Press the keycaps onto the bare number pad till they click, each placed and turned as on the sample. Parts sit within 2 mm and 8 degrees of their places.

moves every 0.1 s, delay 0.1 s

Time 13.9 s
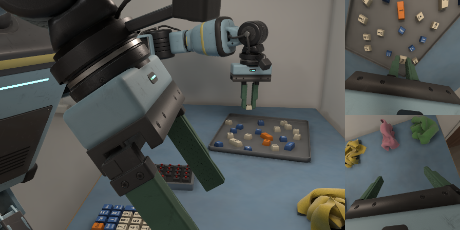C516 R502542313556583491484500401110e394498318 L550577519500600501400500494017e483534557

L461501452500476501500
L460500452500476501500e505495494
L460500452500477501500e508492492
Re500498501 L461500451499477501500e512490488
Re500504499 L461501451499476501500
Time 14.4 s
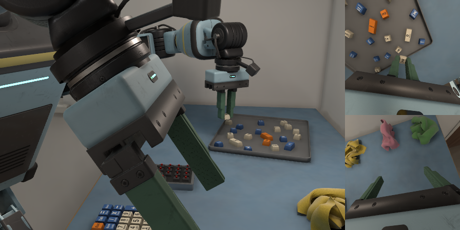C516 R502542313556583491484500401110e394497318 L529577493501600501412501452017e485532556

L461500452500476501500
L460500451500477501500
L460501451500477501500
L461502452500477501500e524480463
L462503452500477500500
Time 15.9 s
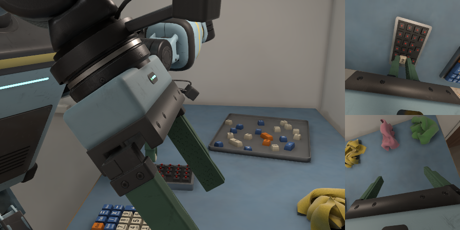C516 R502542313556583491484500401110e394498318 L483582436500600500489500401017e509515508

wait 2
L500501500
L500502500500501500500
L500503500
L500504500
L500506500
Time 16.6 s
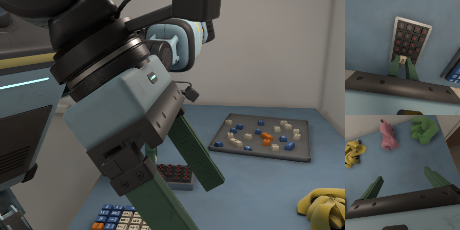C516 R502542313556583491484500401110e394498318 L483583436500600500488500401017e509516508

L500507500
L500506500
L500505500
L500504500
hold
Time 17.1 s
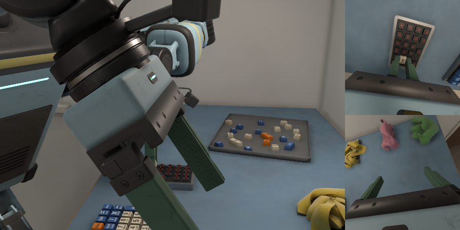C516 R502542313556583491484500401110e394498318 L483586436500600500488500401017e510517508

hold
hold
L500500500500500500515
L500500500500500500505
hold
hold
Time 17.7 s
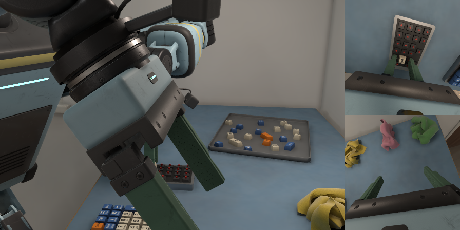C516 R502542313556583491484500401110e394498318 L483586436500600500488500401025e510518508

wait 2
L500499500
L500496500
L500493500
L500492500
L500494500
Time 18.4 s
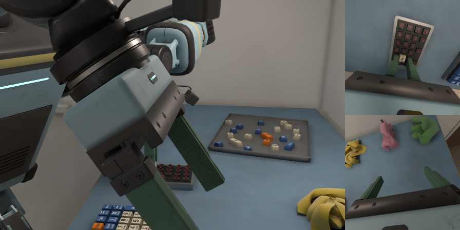C516 R502542313556583491484500401110e394498318 L483584436500600500488500401022e510517508

hold
hold
hold
L500500500500500500478
hold
hold
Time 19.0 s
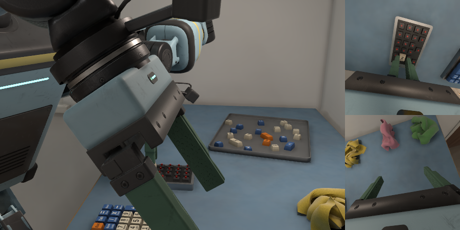C516 R502542313556583491484500401110e394498318 L483583436500600500488500401010e510516508

hold
hold
L500501500
L501503500
L501505500
L500505500
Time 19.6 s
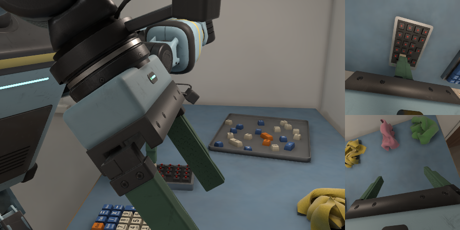C516 R502542313556583491484500401110e394498318 L483584436500600500488500401000e510517508

L500504500
L500503500
hold
hold
L500500500
L501496501501501500500
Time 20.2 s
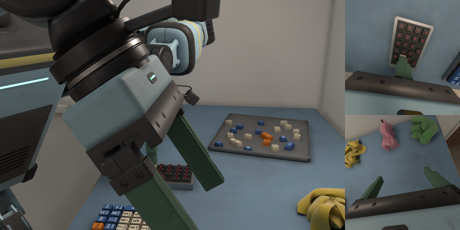C516 R502542313556583491484500401110e394498318 L483585436501600500488500401000e510517508

L507488506500504500500
L514482512500507500525
L524484521500511500500
L533490528500516500500e489504539
L541495534500520500500
